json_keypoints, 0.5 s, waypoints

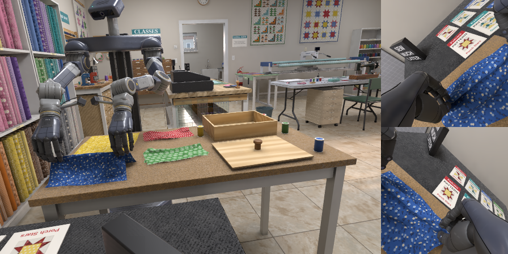R 741 -134 73, 0 0 -100, 99 11 0, 0, tips 15 38 123, 21 51 126, 4 51 125, -13 47 122, -28 49 109. L 740 65 73, 0 0 -100, -99 10 0, 0, tips 15 -43 123, 21 -56 125, 4 -55 124, -12 -52 121, -27 -54 109. Base. Camera 1497 207 360, -95 14 -28, 16 99 -5
{"right": {"points": [740.2, -133.9, 192.6, 730.6, -135.1, 72.6, 750.5, -133.0, 72.6], "thumb": [14.6, 38.0, 123.4], "index": [21.3, 50.9, 125.5], "middle": [4.0, 51.4, 124.5], "ring": [-12.6, 46.7, 121.9], "little": [-28.0, 49.3, 109.4]}, "left": {"points": [740.2, 64.9, 192.7, 730.1, 65.7, 72.7, 750.0, 63.7, 72.7], "thumb": [15.4, -42.7, 122.6], "index": [20.9, -56.0, 125.0], "middle": [4.0, -54.8, 124.1], "ring": [-12.1, -51.9, 121.2], "little": [-27.4, -53.8, 109.3]}, "base": [0.0, 0.0, 0.000]}

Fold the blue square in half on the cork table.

{"right": {"points": [747.8, -134.2, 233.5, 738.2, -135.5, 113.5, 758.1, -133.3, 113.5], "thumb": [16.4, 45.3, 121.1], "index": [20.5, 45.1, 123.3], "middle": [4.2, 50.5, 124.6], "ring": [-12.6, 46.6, 121.8], "little": [-27.9, 49.3, 109.4]}, "left": {"points": [747.8, 65.0, 233.7, 737.5, 65.9, 113.8, 757.6, 63.8, 113.7], "thumb": [16.4, -47.5, 120.7], "index": [20.8, -50.9, 124.0], "middle": [4.0, -54.2, 124.0], "ring": [-12.1, -51.4, 121.2], "little": [-27.4, -52.3, 109.3]}, "base": [0.0, 0.2, 0.000]}
